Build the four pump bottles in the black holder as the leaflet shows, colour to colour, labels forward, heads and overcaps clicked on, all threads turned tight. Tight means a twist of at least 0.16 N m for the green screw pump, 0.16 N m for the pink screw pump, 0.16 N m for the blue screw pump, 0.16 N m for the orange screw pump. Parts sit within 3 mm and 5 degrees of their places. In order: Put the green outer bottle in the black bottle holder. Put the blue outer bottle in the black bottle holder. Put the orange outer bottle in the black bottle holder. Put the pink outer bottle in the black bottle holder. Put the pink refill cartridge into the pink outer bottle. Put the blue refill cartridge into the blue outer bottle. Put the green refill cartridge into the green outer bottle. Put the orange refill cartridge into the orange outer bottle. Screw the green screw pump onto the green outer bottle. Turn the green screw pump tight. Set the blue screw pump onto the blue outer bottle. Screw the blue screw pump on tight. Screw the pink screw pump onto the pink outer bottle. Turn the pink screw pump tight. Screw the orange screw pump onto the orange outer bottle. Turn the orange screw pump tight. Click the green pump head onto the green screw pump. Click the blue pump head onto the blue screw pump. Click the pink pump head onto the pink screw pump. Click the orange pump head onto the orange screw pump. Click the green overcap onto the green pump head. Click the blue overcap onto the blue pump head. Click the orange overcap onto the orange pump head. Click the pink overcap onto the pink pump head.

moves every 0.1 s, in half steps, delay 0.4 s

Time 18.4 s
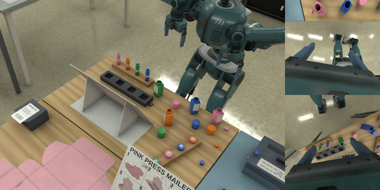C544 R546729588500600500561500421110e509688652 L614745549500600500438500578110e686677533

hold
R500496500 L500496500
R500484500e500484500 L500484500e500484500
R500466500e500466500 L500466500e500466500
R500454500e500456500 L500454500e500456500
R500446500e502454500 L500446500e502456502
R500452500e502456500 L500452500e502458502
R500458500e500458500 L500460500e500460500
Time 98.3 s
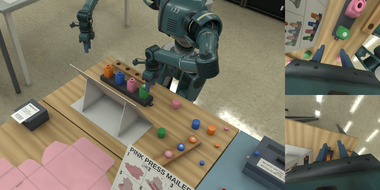C544 R427769616501600499519500598033e451697685 L521766531499600501537499593050e580689484

L553520403500424500500
L551522403498424498500
L549524403498426498500
L549528405498428500500
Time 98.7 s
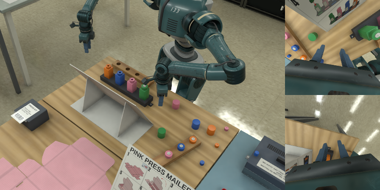C544 R427769616501600499519500598033e451698685 L533769510499600501483499599050e605696487

L549532405500432500500
L548536410500438500500
L544540418498444500500
L533542440498452498500
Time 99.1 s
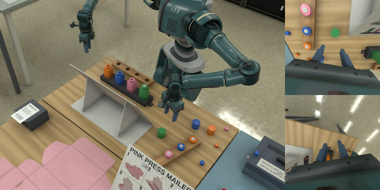C544 R427769616501600499519500598033e451698685 L542773491500600500438500578050e615699492

L518538463498464500500
L507524482498480500500
hold
L498500502500500500500
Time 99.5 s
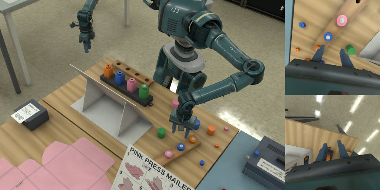C544 R427769616501600499519500598033e451697685 L553781471500600500408500540050e620701494

hold
hold
hold
hold
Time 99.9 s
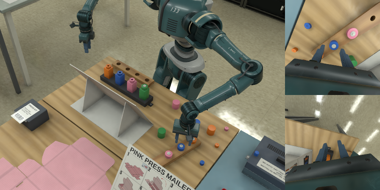C544 R427769616501600500519500598033e451697685 L556787466500600500403500524050e618700493

L496510498
L492524498
L494536498
L498540500
L500530500
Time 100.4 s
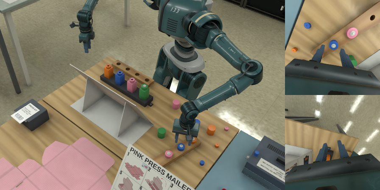C544 R427769616501600500519500598033e451697685 L555787467500600500403500524050e617700493

L500518500
hold
hold
hold
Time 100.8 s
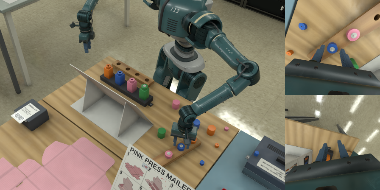C544 R427769616501600500519500598033e451697685 L554794466500600500403500524050e614700491

L500500500500500500460
L500500500500500500460
L500500500500500500460
L500500500500500500460
hold
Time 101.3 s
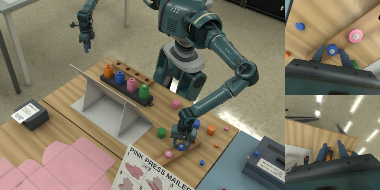C544 R427769616501600500519500598033e451697685 L554796466500600500403500524050e612700491

hold
hold
hold
L500474502500496500500
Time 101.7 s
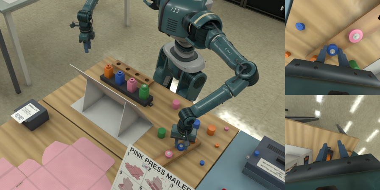C544 R427769616501600500519500598033e451697685 L554796466500600500403500524034e612700491

L496450508500492500500
L480442531500480500500
L459444556500466500500
L446452575500456500500
L440462585500450500500
L440472589500444500500
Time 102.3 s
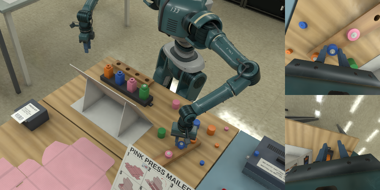C544 R427769616501600500519500598033e451697685 L553789468500600500402500519034e616700492

L438476589500438500500
L438480589500432500500
L436480591500428502500
L436482591500426502500
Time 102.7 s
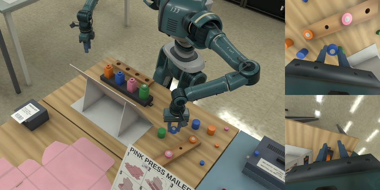C544 R427769616501600500519500598033e451697685 L543780482500600500400500490034e613699491

L436484591500424502500
L436486591500422502500e395490491
L436488591500420502500e390492498
L436488591500420502500e384492508
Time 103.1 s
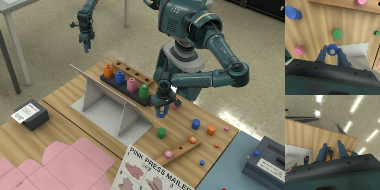C544 R427769616501600500519500598033e451697685 L530775502500600500417500444034e600698486

L436490591500420502500
L437490593500420502500
L437490593500424502500
L437490593500426502500
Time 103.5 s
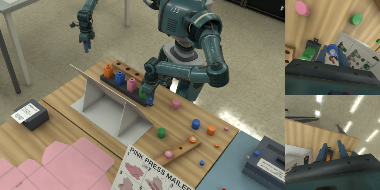C544 R427769616501600500519500598033e451697685 L514772524500600500468500405034e571696484

L438492591502428502500e398504551
L437494593502432502500e403502561
L436496591500438502500
L438498591500442502500
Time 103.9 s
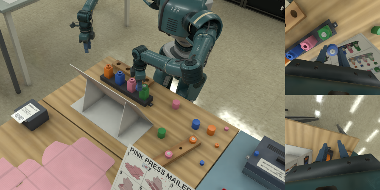C544 R427769616501600500519500598033e450697685 L502770542500600499519499402034e552697489

L444502585500448502500
L455508566500456502500
L468512544500464502500
L485508521500478502500
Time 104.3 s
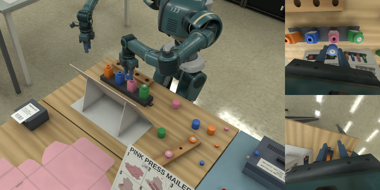C544 R427769616501600500519500598033e451697685 L488768562501600500564500423034e530698502

L496504506
hold
hold
hold
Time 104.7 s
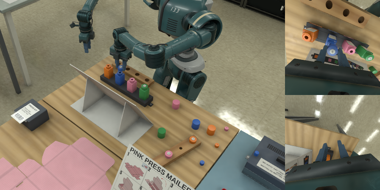C544 R427769616501600500519500598033e451697685 L478770577500600500586499449034e518701515

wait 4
L498500498
hold
hold
hold
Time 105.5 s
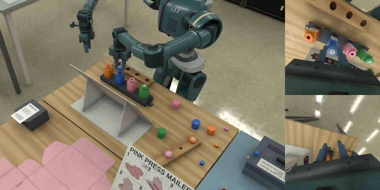C544 R427769616501600500519500598033e451697685 L478770578500600500588500452034e517701516

L500504498
L498510496
L498516496
L500518500
L500520500
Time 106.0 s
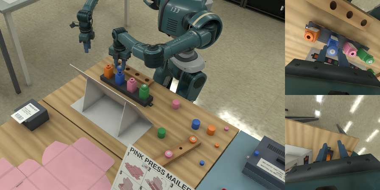C544 R427769616501600500519500598033e451697685 L478770578500600500588500452034e517701515

L500520500
L500516500
L500512500
L500512500
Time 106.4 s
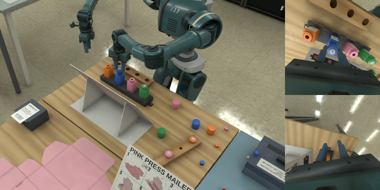C544 R427769616501600500519500598033e451697685 L477774577500600500588500452034e517703516

hold
hold
hold
L500502500500534500500
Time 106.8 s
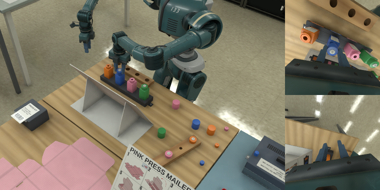C544 R427769616501600500519500598033e451697685 L477776577500600500588500452034e517705516

L500502500500570498500
L500502500500594498500
L502502500500608498500
L502502500500616498500e500486498
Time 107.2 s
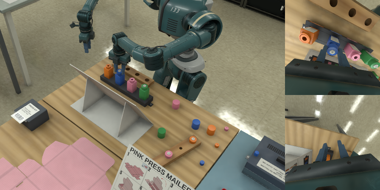C544 R427769616501600500519500598033e451697685 L477777577500600500586500450034e517705516

L502502498500618498500
L500502498500618498500
L500502498500616498500
L500502498500616498500
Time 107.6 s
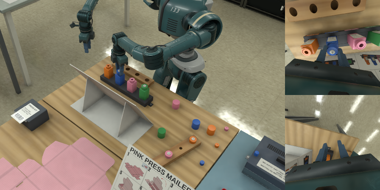C544 R427769616501600500519500598033e451697685 L477777577500600500531500405034e517703516

L500502498500614498500
L500502496500616498500
L500502496498616498500
L500502496498616498500e498490502
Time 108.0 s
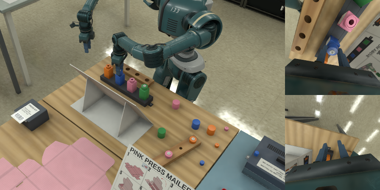C544 R427769616501600499519500598033e451698685 L477777577499600501447500415034e517701516

L498502496500616498500
L498502496500616498500
L498502496498616500500
L498502498498616500500
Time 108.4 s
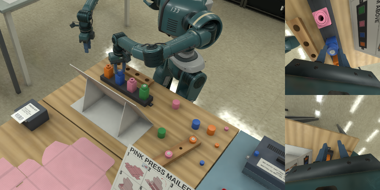C544 R427769616501600499519500598033e451697685 L477777577500600501401500486034e517700516

L498502498498616500500
L498502500500616498500
L498502500500616498500e498492502
L498502500500616500500
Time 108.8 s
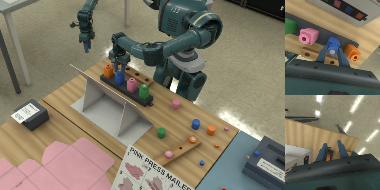C544 R427769616501600500519500598033e451697685 L477777577500600501425500567034e516699517

L498502500500614500500
L498502500500602500500
L498502500500584500500
L498502500500548500500
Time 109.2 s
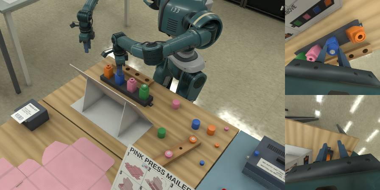C544 R427769616501600500519500598033e451698685 L477777577501600500503500600034e516698517

hold
L498502500498502500500
hold
hold
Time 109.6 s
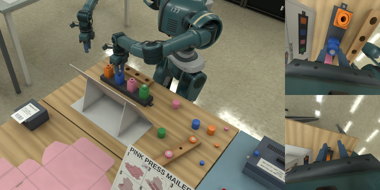C544 R427769616501600499519500598033e451698685 L477777577500600500566500575034e516698517

L500502500500500500511
hold
hold
hold
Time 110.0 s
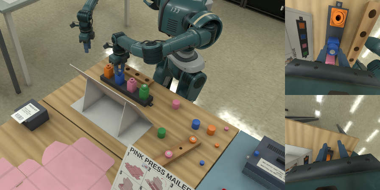C544 R427769616501600499519500598033e451698685 L477777577500600499568500573034e516698518

L500500500500494500500
L500500500500466500500
L498500500500434502500
L500500500500408502500
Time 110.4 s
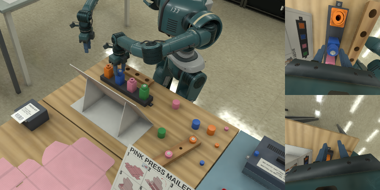C544 R427769616501600500519500598033e451698685 L477777577501600499568500573045e516698518

L500500500500394502500e500498500
L500500498500388502500
L500500500500386502500
L500502500502384502500
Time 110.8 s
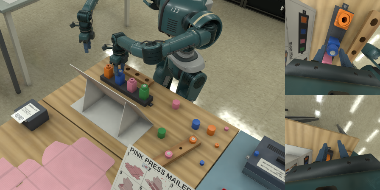C544 R427769616501600500519500598033e451698685 L477777577500600499548500588045e516698517

L500500500500386502500
L500500500500386502500
L500500500500386502500e500500500
L502500500500386502500
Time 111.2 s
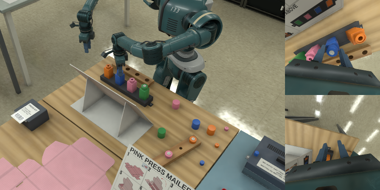C544 R427769616501600500519500598033e451697685 L477777577500600500468500595045e516699517

L502500500500386502500
L500500500500386502500
L500500500500388502500
L500500500500386502500
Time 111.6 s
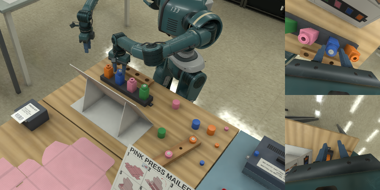C544 R427769616501600500519500598033e451697685 L477777577500600500404500527045e516700517

L500500500502386502500e500502500
L500500500500386502500
L500500500500388500500
L500500502500400500500
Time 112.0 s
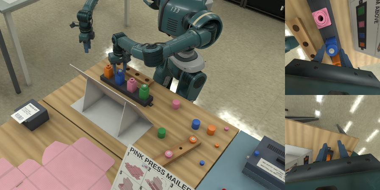C544 R427769616501600500519500598033e451697685 L477777577500600500411500455045e517701516

L500500500500418502460
L500500500500452502460
L500500500500484500460
hold
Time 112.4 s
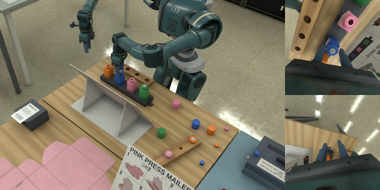C544 R427769616501600500519500598033e451697685 L477777577500600500476500403045e517702516

L500500500500506500500
L500500500500534500500
L500502498500566500500
L500502500500590498500
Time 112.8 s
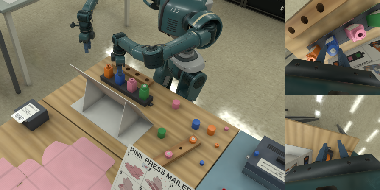C544 R427769616501600500519500598033e451697685 L477777577500600500514500401035e517703516

L500502498500606498500
L500502498500612498500
L500502498500614498500e498490502
L500502498500614500500
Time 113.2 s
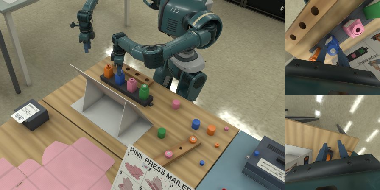C544 R427769616501600500519500598033e451697685 L477777577499600500480500402035e517702516

L500502498500614500500
L500502498500614498500
L498502498498612498500
L498502498500612498500
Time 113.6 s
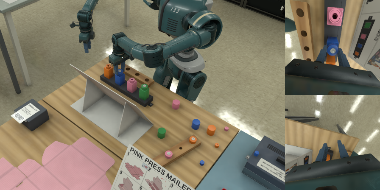C544 R427769616501600499519500598033e451697685 L477777577500600500414500449035e517700516

L500504500500614498500
L500504500500614498500
L500504500500614500500
L498504500500614500500
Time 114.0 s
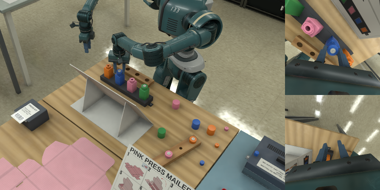C544 R427769616501600500519500598033e451697685 L477777577500600500405500532034e516700517

L498504500500616498500e498492502
L500504502500614498500
L498504502500612498500
L500504502500600498500
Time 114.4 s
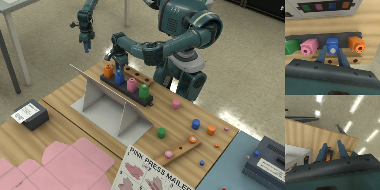C544 R427769616501600500519500598033e451697685 L477777577500600500462500593034e516699517

L500504500500582500500
L500504500500548500500
L498504500500516500500
hold
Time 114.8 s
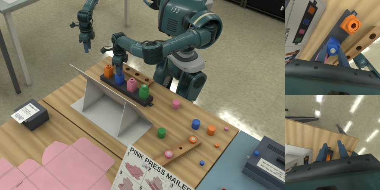C544 R427769616501600499519500598033e451697685 L477777577501600500543500590034e516698517

hold
L500504502500498500511
hold
hold
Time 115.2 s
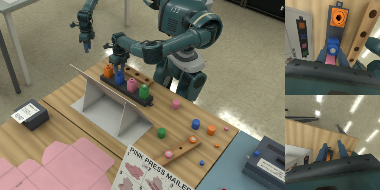C544 R427769616501600499519500598033e451697685 L477777577500600500568500573034e516698517

hold
L500500500500494500500
L500500500500468500500
L500500500500436502500
